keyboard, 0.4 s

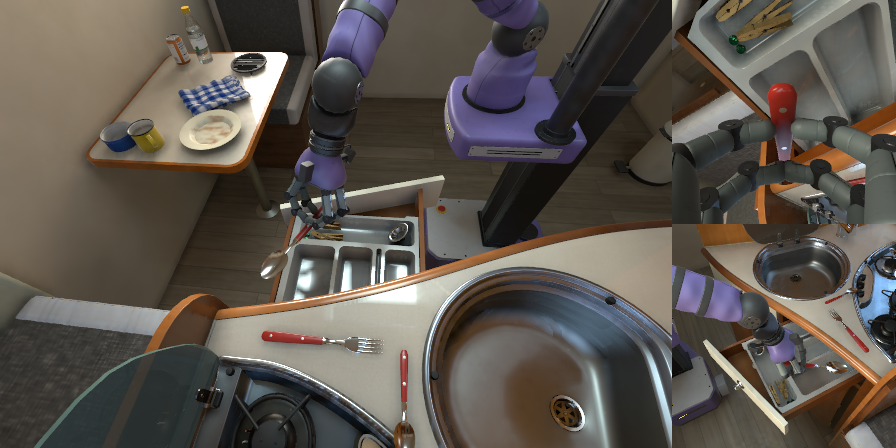R -81 489 348, -26 91 -33, 79 0 -62, 10, tips 18 -13 130, 18 13 131, -18 5 130, -18 -5 129. Camera 1426, -6 82 57, 100 7 0

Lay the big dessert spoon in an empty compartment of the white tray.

> a10 f25 w14 i4 q15 l2 x10 index 0 -1 0 middle 0 -1 -1 ring 0 2 0
